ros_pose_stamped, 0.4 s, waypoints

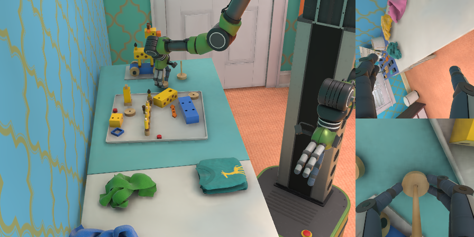R 110 -702 26, 1 1 -100, 99 16 1, 41, tips 0 -29 145, 12 29 146, -12 29 146. L 600 221 247, 75 0 -66, -66 0 -75, 126, tips 0 75 145, 12 -74 147, -12 -74 147. Base. Camera 1478 479 1029, -65 -52 -56, -61 79 -4
right_pose: {position: {x: 0.1097, y: -0.7025, z: 0.0259}, orientation: {x: 0.647, y: 0.762, z: 0.004, w: 0.001}}
right_gripper: {position: 0.0411}
right_thumb: {thumb_x: 0.0000, thumb_y: -0.0292, thumb_z: 0.1447}
right_index: {index_x: 0.0115, index_y: 0.0286, index_z: 0.1464}
right_middle: {middle_x: -0.0115, middle_y: 0.0294, middle_z: 0.1463}
left_pose: {position: {x: 0.6000, y: 0.2211, z: 0.2473}, orientation: {x: -0.644, y: 0.645, z: -0.290, w: 0.290}}
left_gripper: {position: 0.1261}
left_thumb: {thumb_x: 0.0000, thumb_y: 0.0752, thumb_z: 0.1454}
left_index: {index_x: 0.0115, index_y: -0.0741, index_z: 0.1465}
left_middle: {middle_x: -0.0115, middle_y: -0.0741, middle_z: 0.1465}
base: {forward: 0.0000, left: 0.0000, turn_left: 0.000}

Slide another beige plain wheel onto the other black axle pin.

right_pose: {position: {x: 0.1100, y: -0.7024, z: 0.0260}, orientation: {x: 0.647, y: 0.762, z: 0.005, w: 0.000}}
right_gripper: {position: 0.0483}
right_thumb: {thumb_x: 0.0000, thumb_y: -0.0334, thumb_z: 0.1450}
right_index: {index_x: 0.0115, index_y: 0.0328, index_z: 0.1466}
right_middle: {middle_x: -0.0115, middle_y: 0.0336, middle_z: 0.1465}
left_pose: {position: {x: 0.6000, y: 0.2209, z: 0.2473}, orientation: {x: -0.645, y: 0.645, z: -0.290, w: 0.290}}
base: {forward: -0.0002, left: -0.0001, turn_left: 0.000}
